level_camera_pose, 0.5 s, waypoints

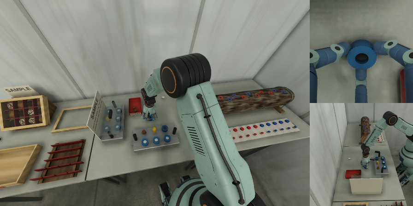R -34 681 449, 0 100 -1, -82 0 58, 36, tips 0 -26 146, 23 14 146, -22 12 146. Base. Camera 1519, 0 75 66, 100 0 0
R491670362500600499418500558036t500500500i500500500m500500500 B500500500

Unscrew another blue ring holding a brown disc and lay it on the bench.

R491670362500600499418500558046t500495500i504502500m495503500
